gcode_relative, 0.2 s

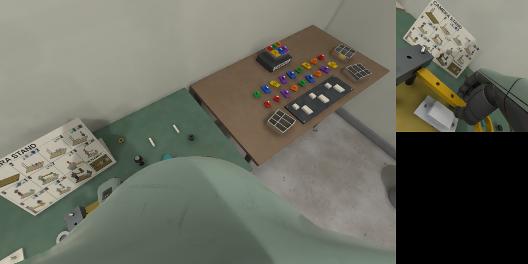R 241 296 186, 6 -7 -100, 87 50 2, 18, tips 20 36 148, 31 73 150, 7 73 150, -14 52 67. Base. Camera 96 -4 942, 49 -3 -87, -6 -100 0

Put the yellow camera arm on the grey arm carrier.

G91 G1 X-2.2 Y5.0 Z0.0 A-0.8 B-0.3 C0.0 S3.8
